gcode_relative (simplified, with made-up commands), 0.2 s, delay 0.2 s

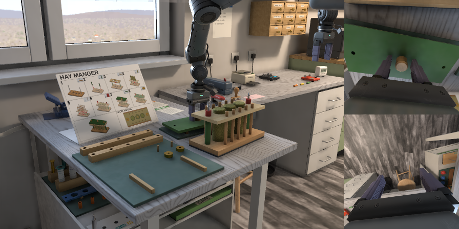R 254 -299 1042, 0 0 -100, 0 100 0, 94. L 454 312 802, 0 1 -100, 3 100 1, 52. Base. Camera -606 1207 1253, 78 -55 -30, -58 -81 0

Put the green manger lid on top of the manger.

T2 G91 G1 X0.0 Y0.0 Z0.0 A0.0 B0.0 C0.0 S20.6
